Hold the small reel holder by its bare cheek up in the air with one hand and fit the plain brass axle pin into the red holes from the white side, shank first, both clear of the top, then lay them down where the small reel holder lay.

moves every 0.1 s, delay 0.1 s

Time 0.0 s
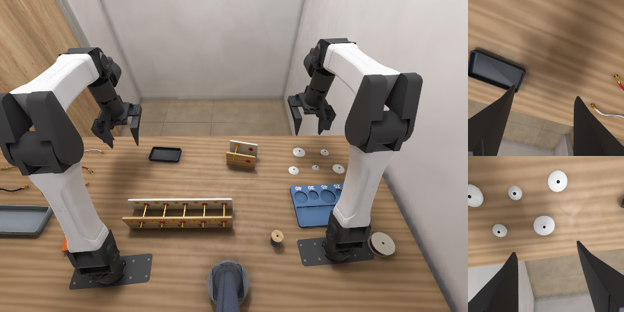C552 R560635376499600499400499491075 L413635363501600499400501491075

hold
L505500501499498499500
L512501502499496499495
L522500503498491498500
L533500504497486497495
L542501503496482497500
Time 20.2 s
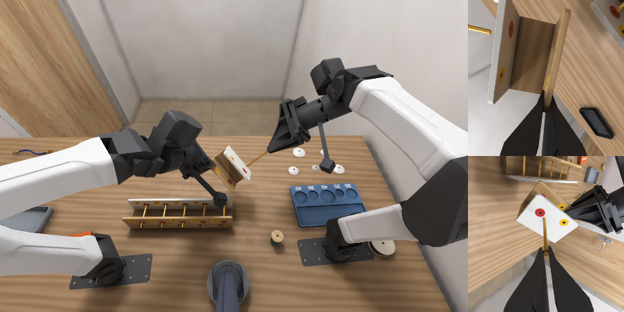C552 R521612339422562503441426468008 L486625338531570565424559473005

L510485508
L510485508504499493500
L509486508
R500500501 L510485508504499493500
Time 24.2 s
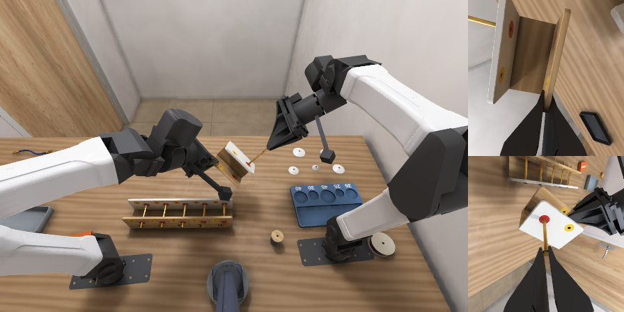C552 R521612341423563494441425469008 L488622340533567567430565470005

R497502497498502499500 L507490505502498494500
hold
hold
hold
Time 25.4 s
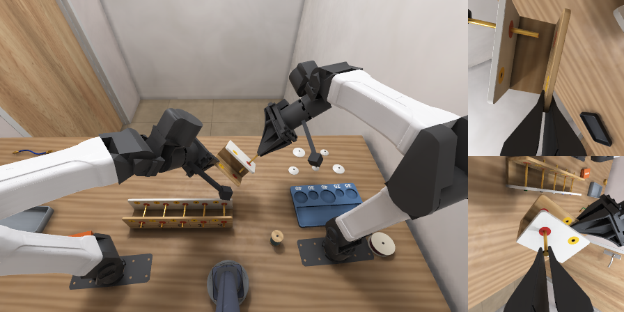C552 R515617339425565489440426470008 L488622340533567567431565469005

R492506495
R493505496
R494504496
hold
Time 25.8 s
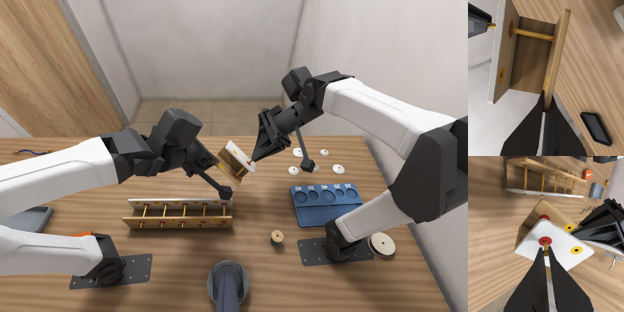C552 R512620338425566490439426470008 L488622340533567567431565469005

hold
hold
R497501498
R496503497
R494505496
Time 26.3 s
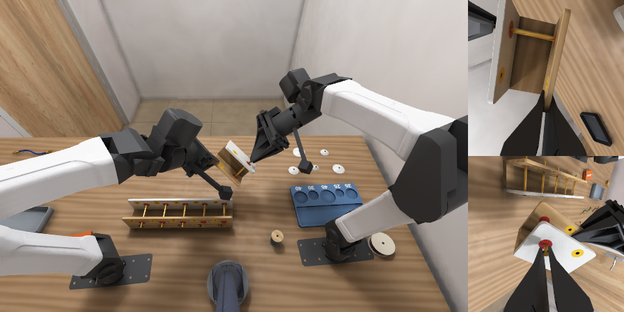C552 R510621338425566489439426470008 L488622340533567567431565469005

R494506496
hold
hold
hold
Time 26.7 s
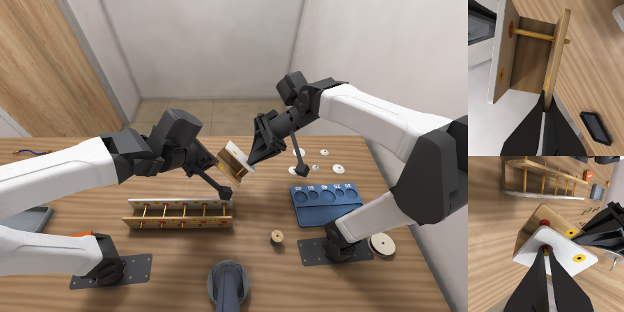C552 R509623337425566490439426470007 L488622340533567567430565469005

R499501498501500500512
hold
hold
hold
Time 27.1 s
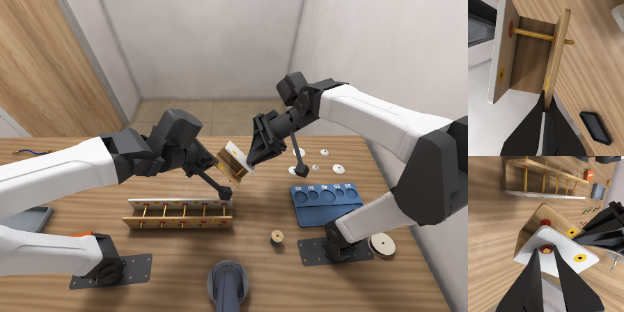C552 R509623337425566490439426470019 L488622340533567567430565469005

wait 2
R503497502500500501500
R508493506 L507491505502499495500
R516488510499501500500 L504498505498498497500
R523484516500501498506 L502506506493496499500
R530489524500502493500 L503510511487493499500
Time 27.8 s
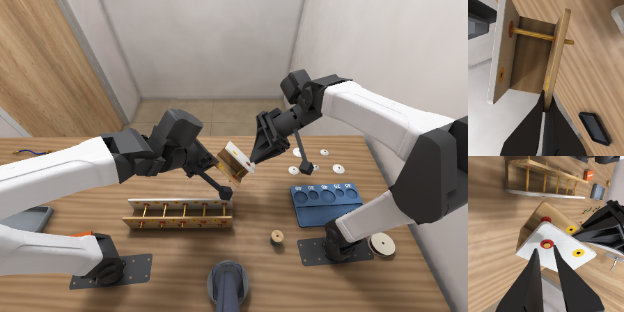C552 R513621339426566490439427471020 L488624340532568565430564467005

R536497530500503488512 L506508517484490497500
R542505534500505483500 L510504521483488494500
R545510535500505481518 L511504523482488493500
R546512535500506479500 L511506524482487493500
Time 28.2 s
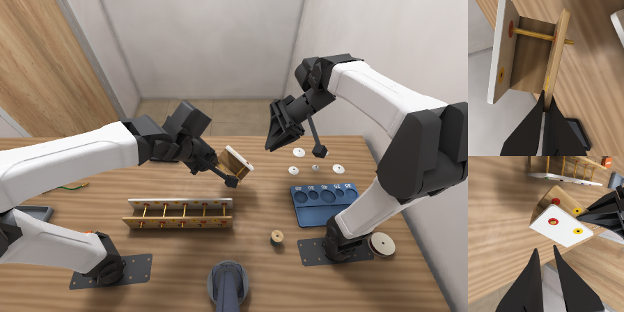C552 R525620348435576493428436473024 L488630344525581553434555448005

R544512535499506479508 L510507524481487494500
R544511535499505479500 L511508523481487494500
R542509535499505481500 L511507522481487494500
R536507529500504484500 L511507522481487494500
